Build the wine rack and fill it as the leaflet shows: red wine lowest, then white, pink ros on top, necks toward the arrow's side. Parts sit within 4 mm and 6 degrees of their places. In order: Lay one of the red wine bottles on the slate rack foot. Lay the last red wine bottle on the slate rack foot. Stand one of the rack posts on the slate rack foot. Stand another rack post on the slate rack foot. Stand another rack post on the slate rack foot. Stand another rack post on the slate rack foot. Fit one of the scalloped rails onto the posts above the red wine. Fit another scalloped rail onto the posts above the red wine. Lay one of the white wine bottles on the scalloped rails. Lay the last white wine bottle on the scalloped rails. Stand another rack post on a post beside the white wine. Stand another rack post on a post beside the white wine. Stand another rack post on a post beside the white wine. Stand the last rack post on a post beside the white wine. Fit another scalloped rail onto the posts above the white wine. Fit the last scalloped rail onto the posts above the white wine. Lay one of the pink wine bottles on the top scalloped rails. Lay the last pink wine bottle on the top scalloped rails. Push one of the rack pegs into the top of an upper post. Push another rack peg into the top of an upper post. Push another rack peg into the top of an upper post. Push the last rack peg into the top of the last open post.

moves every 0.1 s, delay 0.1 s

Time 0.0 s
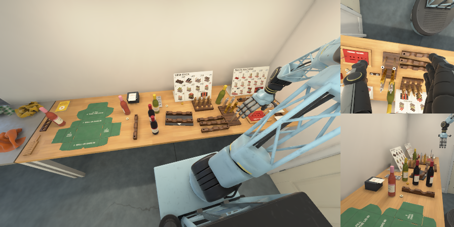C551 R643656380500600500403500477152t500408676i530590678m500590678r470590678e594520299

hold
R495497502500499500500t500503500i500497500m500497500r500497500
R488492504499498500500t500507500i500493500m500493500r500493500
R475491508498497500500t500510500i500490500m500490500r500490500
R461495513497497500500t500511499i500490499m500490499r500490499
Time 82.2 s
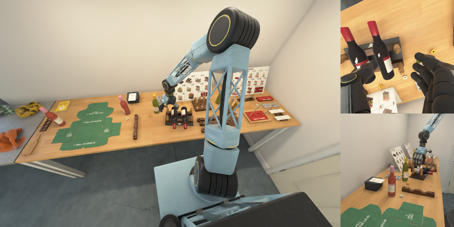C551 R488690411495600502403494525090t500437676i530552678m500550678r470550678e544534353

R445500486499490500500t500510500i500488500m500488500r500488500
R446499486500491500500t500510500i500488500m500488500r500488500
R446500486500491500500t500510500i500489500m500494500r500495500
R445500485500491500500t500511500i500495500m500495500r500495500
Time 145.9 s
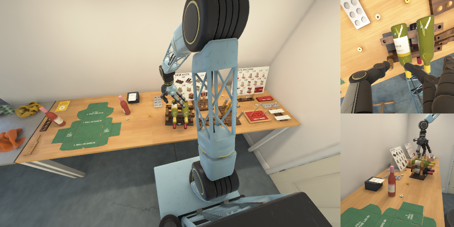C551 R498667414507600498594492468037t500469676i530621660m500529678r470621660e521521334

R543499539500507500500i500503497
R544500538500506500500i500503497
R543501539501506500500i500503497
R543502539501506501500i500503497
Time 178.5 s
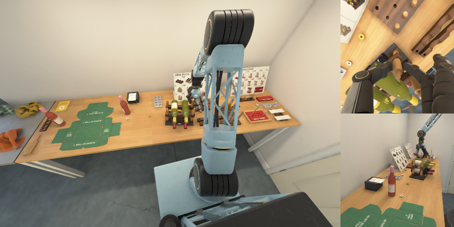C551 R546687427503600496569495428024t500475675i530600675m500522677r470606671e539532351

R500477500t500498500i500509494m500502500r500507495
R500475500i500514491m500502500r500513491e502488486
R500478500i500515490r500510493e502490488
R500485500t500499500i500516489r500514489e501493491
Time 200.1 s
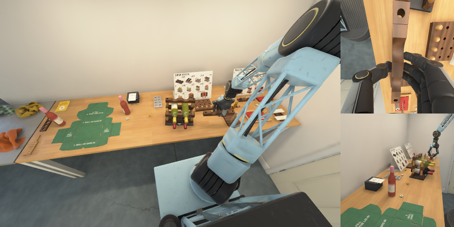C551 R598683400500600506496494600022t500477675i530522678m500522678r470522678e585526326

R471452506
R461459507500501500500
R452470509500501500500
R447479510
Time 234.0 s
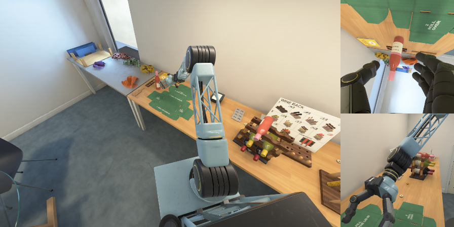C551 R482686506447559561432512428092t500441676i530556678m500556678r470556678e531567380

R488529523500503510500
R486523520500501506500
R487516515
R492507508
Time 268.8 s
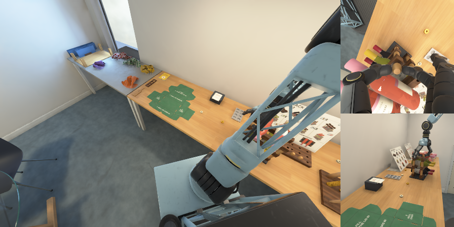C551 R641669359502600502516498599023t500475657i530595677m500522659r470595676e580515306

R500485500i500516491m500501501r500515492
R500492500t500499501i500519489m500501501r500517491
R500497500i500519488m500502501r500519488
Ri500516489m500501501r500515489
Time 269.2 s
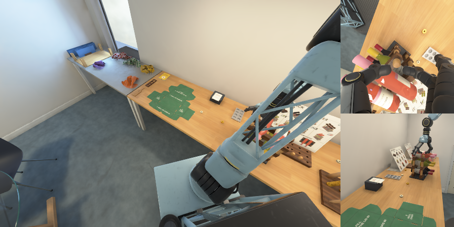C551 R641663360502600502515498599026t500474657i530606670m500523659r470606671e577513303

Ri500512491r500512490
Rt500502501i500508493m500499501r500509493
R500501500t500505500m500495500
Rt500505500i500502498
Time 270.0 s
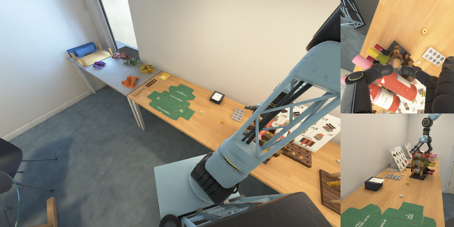C551 R641663360502600502516498599017t500478658i530622660m500518660r470625657e577514304

Rt500504500m500495500
Rt500504500m500495500
R500501500t500504500m500495500
R500502500t500504500m500495500e503501499
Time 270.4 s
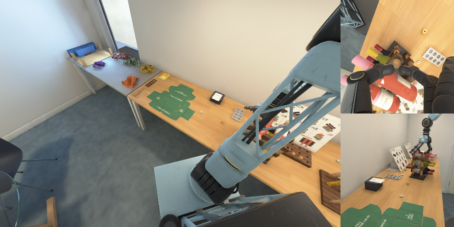C551 R641664360502600502516498599007t500482658i530622659m500512660r470625657e577514304

R500507500t500504500m500495500e506502501
R500512500t500505500m500497500e508504504
R500516500t500505499
R499518499
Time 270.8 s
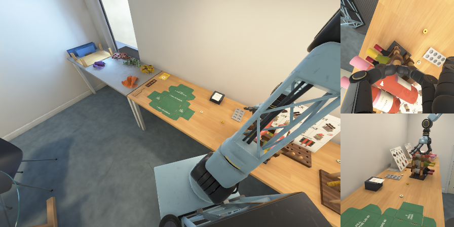C551 R641666360502600502516498599000t500487657i530622659m500507660r470625657e579515305

R500519499t500503501
R499519499t500501500i500502498m500495499
R499519500499499500500t500507497i500499501m500485493r500496503
R499519500t500512494i500495504m500476487r500493506
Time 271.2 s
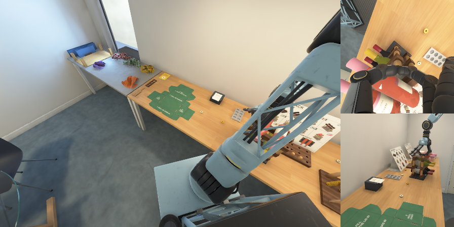C551 R642669360503600502516497599000t500489655i530622659m500508657r470625657e581515306

Rt500514494i500492506m500475487r500492507
R499516500i500491507r500492506
Ri500492506r500492506
Rt500495505i500510492m500504506r500508493
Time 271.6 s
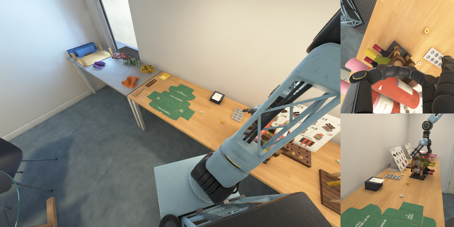C551 R641669360503600502515497599000t500490652i530615665m500506654r470617664e581516306

R499514500t500493505i500509492m500509506
R499505500t500490505i500512490m500512506
R499494501t500487506i500505496m500517507
R500484501t500482506m500522507
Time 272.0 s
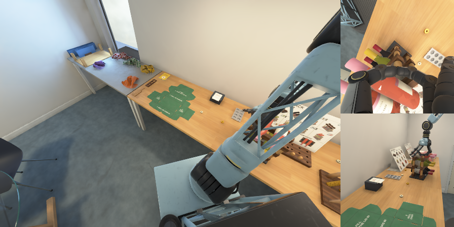C551 R641669360503600502515498599000t500487653i530620661m500508654r470623658e581515306

R500474500t500481505m500522504
R502462499500501500500t500490502m500509501
R507456498500503500500t500497500m500501499
R525467492500505500500t500502499m500496499
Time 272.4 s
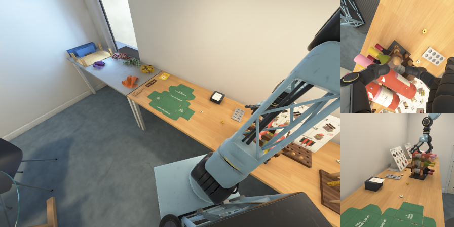C551 R641659360503600501515498599040t500469659i530624657m500531661r470624657e575512302

R543486486500507501500
R556498484500509501500
R557501484500511501500
R555500483499511500500
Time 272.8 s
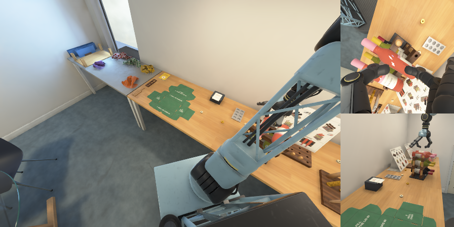C551 R656651355502600502524498597034t500470658i530624657m500528660r470624657e578513300

R555500482499511500500
R556501483500510500500e533516503
R555501483500511500500e533517502
R555501483500511499500
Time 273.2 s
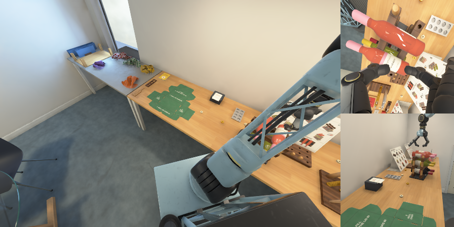C551 R679651348501600501539499592034t500470658i530624657m500528660r470624657e591519302

R555503484500510499500
R554506484500510500500
R554510483500511500500
R552517484500511499500
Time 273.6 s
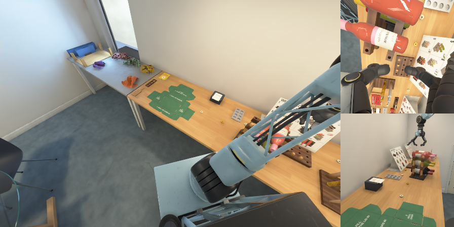C551 R701651341500600500552500585034t500470658i530624657m500528660r470624657e606528304

R548525485500510499500
R539535488500510499500
R530545491500510499500
R517553495500511499500
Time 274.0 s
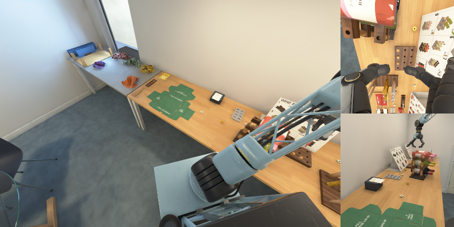C551 R721661335500600500565500576034t500470658i530624657m500528660r470624657e621541306

R507556498500510499500
R500557500500509499500
R498556501500508499500
R498552500500506500500
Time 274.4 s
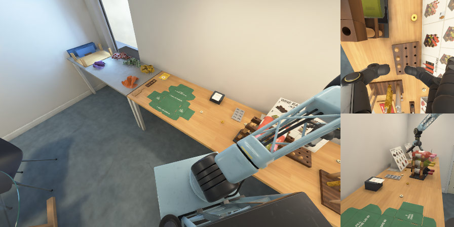C551 R726683334500600500575500566034t500470658i530624657m500528660r470624657e631554310

R499545500
R499532500
R499521500500500499500
R499510500
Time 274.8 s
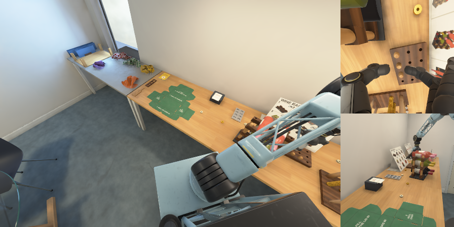C551 R726702334499600500579501562034t500470658i530624657m500528660r470624657e636563313

hold
hold
hold
R499510499
R498520499
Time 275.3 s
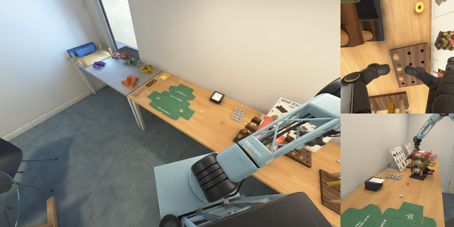C551 R726705334500600500579500562034t500470658i530624657m500528660r470624657e637564313

R498530498
R499533499501500499500
R499532499
R500527500
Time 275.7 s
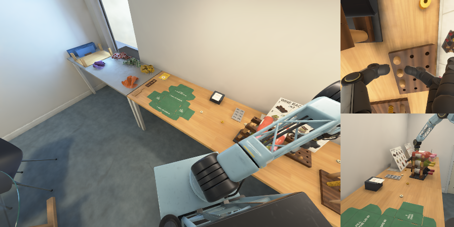C551 R725715333500600500579500562034t500470658i530624657m500528660r470624657e640570314

R500520501
R499514501
R499507500
hold
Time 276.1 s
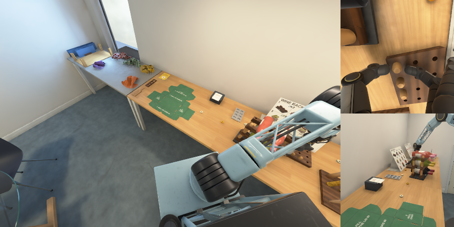C551 R725724333500600500579500562034t500470658i530624657m500528660r470624657e643576314

R500500500
hold
Rm500498500
Rt500504500m500495500
Rt500507500m500491500
Rt500510500m500495500
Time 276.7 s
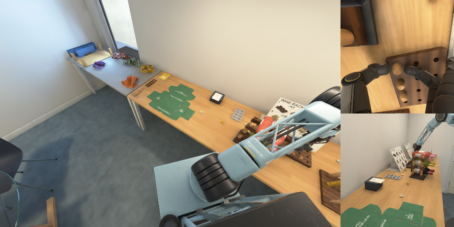C551 R725725333501600500579499562030t500472658i530624657m500525660r470624657e643576314

Rt500503500m500495500
Rt500497500m500499500
Rt500502497i500497502m500488495r500497503
Rt500510493i500494505m500479488r500493506
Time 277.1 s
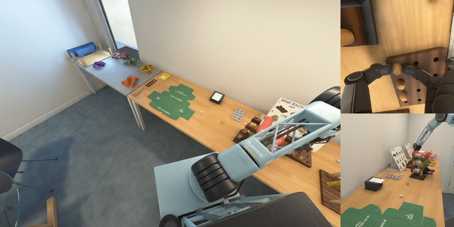C551 R725725333501600500579499562022t500475659i530624657m500521661r470624657e643576314

Rt500516490i500493506m500474483
Rt500514492i500492506m500478487r500492506
Rt500514494i500492506m500478488r500492506
Rt500513495i500492506m500479489r500492506
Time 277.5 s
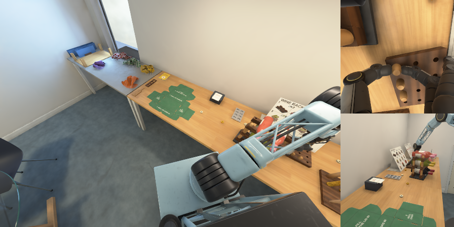C551 R725725333501600501579499562017t500477656i530617663m500517659r470617663e643576314

Rt500512495i500492505m500480489r500492505
R499499499t500510496i500492505m500481491r500492505
R499492499i500492505m500483491r500492505
R499482499t500509497i500492505m500483492r500492505
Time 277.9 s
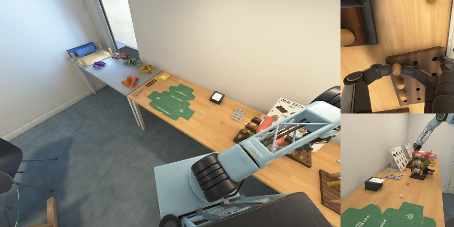C551 R725724333501600501579498562017t500477657i530610668m500518659r470610668e643575314

R500468500499501501500t500508496i500492505m500484492r500492505
R500456500499503501500t500508497i500492505m500485493r500492505
R500448501499506500500i500492504m500486493r500493504
R500444501499508500500t500507497
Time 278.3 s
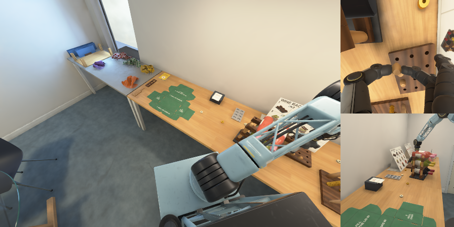C551 R725710333501600500580499559018t500477657i530601674m500518660r470601674e639568314

R500441500499510500500m500487493r500498500
R500442499500511500500i500497501r500499500
R498443499500511500500r500498500
R494443498499511500500r500497501
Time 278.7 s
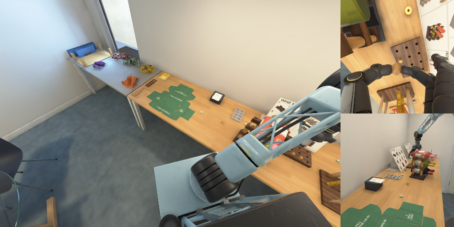C551 R725687333502600500588499547018t500477657i530595676m500518660r470597675e631555313

R487445496499511500500
R478449493499510500500
R467458488499510500500
R458467485499510500500
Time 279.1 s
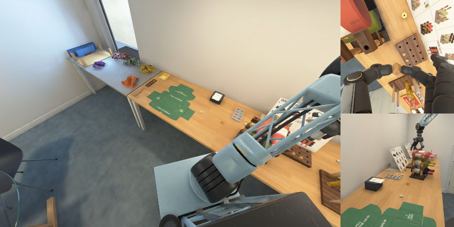C551 R718665331502600499594498533018t500477657i530595676m500518660r470595676e619542312

R451481483499511500500
R447491482500511501500e462469487
R445498481500510501500e464472486
R447500481499509501500e465475487
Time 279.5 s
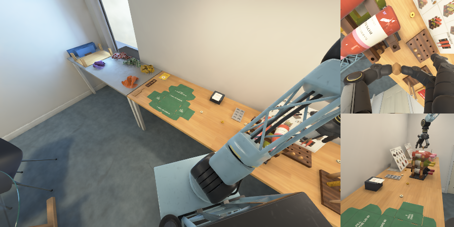C551 R698658324502600498598498518018t500477657i530595676m500518660r470595676e603528308

R454505484499506500500
R465510488499503501500
R481515493
R494516498
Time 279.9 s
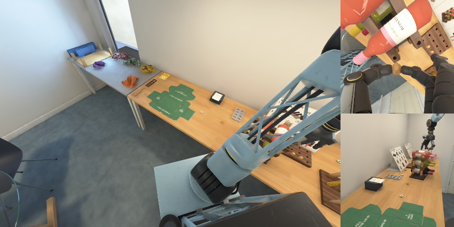C551 R681660318502600498599498511018t500477657i530595676m500518660r470595676e591519304

R500511501
R500504500500500500500
hold
hold
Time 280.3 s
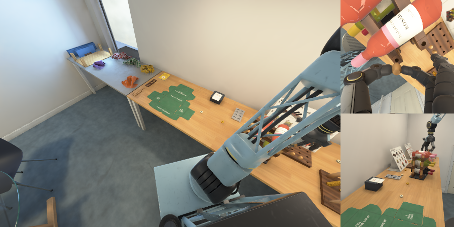C551 R681664318502600497599498511018t500477657i530595676m500518660r470595676e592520305

hold
hold
hold
R501507501501500501500
R501513502502500502500
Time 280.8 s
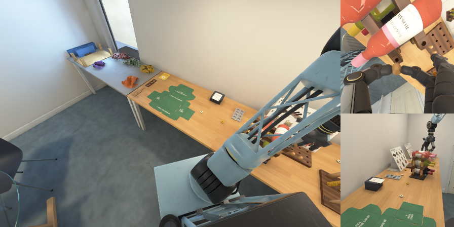C551 R681664318502600497599498511018t500477657i530595676m500518660r470595676e592520305

R501515502
R501510501
R499508500
R499508500
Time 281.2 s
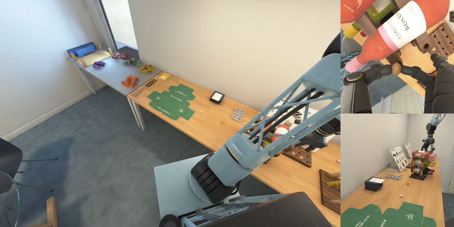C551 R681669318500600499599500511018t500477657i530595676m500518660r470595676e596523306

hold
R500503500m500486492
Rt500508497m500484492
hold
Rt500507498m500488494
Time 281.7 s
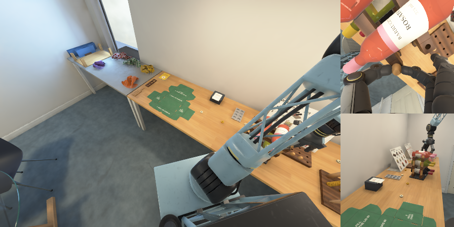C551 R681671318500600499599500511018t500477657i530595676m500518659r470595676e597523306

R500500500t500502499m500496498
R500499500t500499500m500500501
R500499500m500501500
Rt500499500
hold
R500498500t500497500m500502500
R499491500m500503499
R499483501t500496499
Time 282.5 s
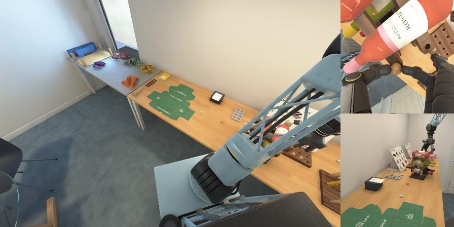C551 R681670318500600499599500511023t500474657i530595676m500520660r470595676e597523306

R498480501t500499500i500509496m500503500r500509496
R499484501t500501501i500517491r500519490
R500491501i500517491m500502501r500520489
Ri500516489r500516489
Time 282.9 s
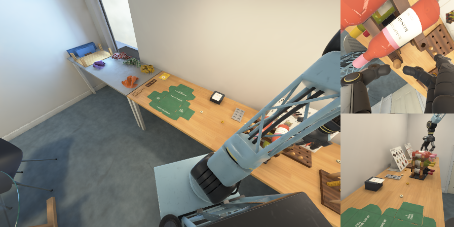C551 R681663319500600499599500511028t500472657i530606671m500523659r470607670e593520304

R500499500i500514489r500512491
Ri500512491r500509492
Rr500507494
Ri500504497
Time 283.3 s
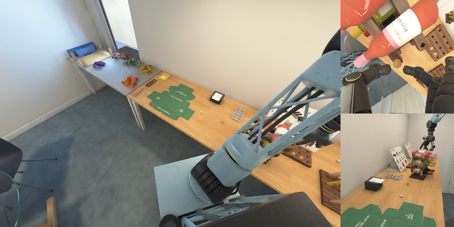C551 R680663319500600499599500511027t500473658i530622659m500524660r470622660e592520304

R500501500t500504500m500497500
Rt500505500m500495500
R499501500t500505500
R499501500t500504500m500495500
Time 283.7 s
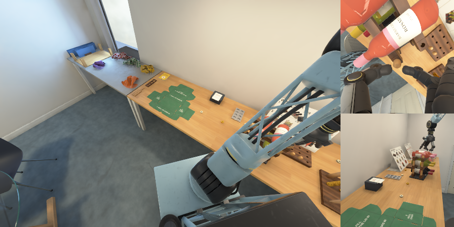C551 R680663319500600499599500511021t500477658i530625657m500521660r470621660e592520304

R500501500t500503500m500495500
R500501500t500503500m500495500
R500502500t500503500m500495500
Rt500504499m500495500
